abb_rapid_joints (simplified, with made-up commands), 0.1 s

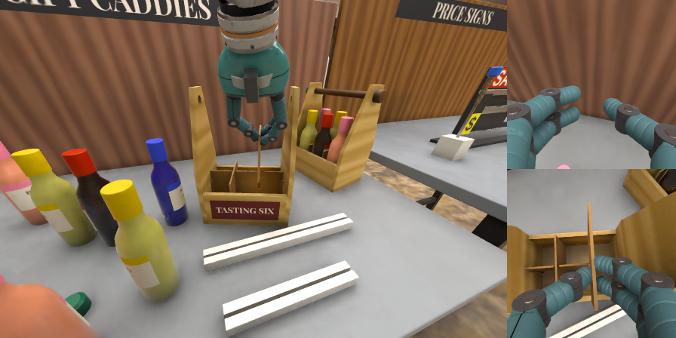R joints 113 52 -104 118 73 -78 -152, 470 -155 190, 43 -26 -87, -44 -90 6, 0, tips 0 -6 145, 12 9 146, -12 8 146. L joints 91 71 -79 107 -149 60 -5, 659 262 332, 91 9 -41, 10 -99 0, 22, tips 0 20 145, 12 -19 147, -12 -19 146. Torso joints 481. Base. Head -22 29. Camera 192 -34 283, 81 -33 -48, -37 -93 0
T_ROB_R: MoveAbsJ [113.1,51.5,-104.1,118.3,72.6,-77.9,-151.7], v10, fine, tool0;
T_ROB_R: g_MoveTo 0.0;
T_ROB_R: Set_thumb [0.0,-5.5,145.1];
T_ROB_R: Set_index [11.5,8.9,146.2];
T_ROB_R: Set_middle [-11.5,8.4,146.4];
T_ROB_L: MoveAbsJ [91.4,71.1,-79.1,107.2,-149.4,60.5,-4.6], v10, fine, tool0;
T_ROB_L: g_MoveTo 22.0;
T_ROB_L: Set_thumb [0.0,20.2,145.1];
T_ROB_L: Set_index [11.5,-18.7,146.8];
T_ROB_L: Set_middle [-11.5,-19.0,146.5];
Set_torso [480.8];
Set_base [0.0,0.0,0.0];
Set_head [-21.8,28.7];

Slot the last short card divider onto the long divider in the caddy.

T_ROB_R: MoveAbsJ [112.6,51.6,-104.3,118.1,72.1,-77.1,-152.9], v40, fine, tool0;
T_ROB_R: Set_thumb [0.0,13.5,134.9];
T_ROB_R: Set_index [11.5,-6.4,139.5];
T_ROB_R: Set_middle [-11.5,-7.7,138.9];
T_ROB_L: g_MoveTo 21.8;
T_ROB_L: Set_thumb [0.0,19.9,145.0];
T_ROB_L: Set_index [11.5,-19.3,146.7];
T_ROB_L: Set_middle [-11.5,-19.2,146.4];
